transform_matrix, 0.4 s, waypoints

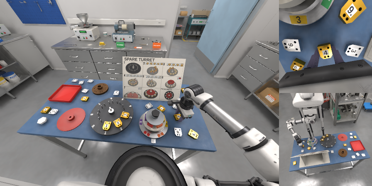R 589 -191 15, 0 1 -100, 96 28 0, 41. Base. Head 8 46. Camera 250 11 551, 69 10 -72, 14 -99 0
matrix: -0.282 0.959 0.001 0.589 0.959 0.282 0.006 -0.191 0.006 0.003 -1.000 0.015; gripper: 0.041
base: 0.000 0.000 0.000
head: 0.143 0.802

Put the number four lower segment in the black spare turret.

matrix: -0.282 0.959 0.002 0.589 0.959 0.282 0.006 -0.191 0.005 0.003 -1.000 0.021; gripper: 0.028
